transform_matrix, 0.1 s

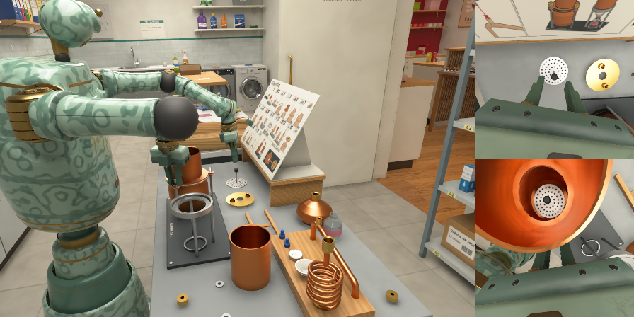R 340 -57 160, 6 10 -99, 86 -51 0, 19. L 592 195 120, 15 -4 -99, -26 -96 0, 40. Base. Camera 355 -977 582, 19 91 -36, 98 -22 -3
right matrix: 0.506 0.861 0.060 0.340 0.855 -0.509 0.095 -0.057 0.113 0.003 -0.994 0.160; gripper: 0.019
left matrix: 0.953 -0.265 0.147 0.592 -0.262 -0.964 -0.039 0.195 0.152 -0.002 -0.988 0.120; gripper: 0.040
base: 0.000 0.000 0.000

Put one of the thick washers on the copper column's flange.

right matrix: 0.506 0.861 0.060 0.340 0.855 -0.509 0.095 -0.057 0.112 0.003 -0.994 0.161; gripper: 0.034
left matrix: 0.953 -0.265 0.147 0.592 -0.262 -0.964 -0.038 0.195 0.152 -0.002 -0.988 0.121
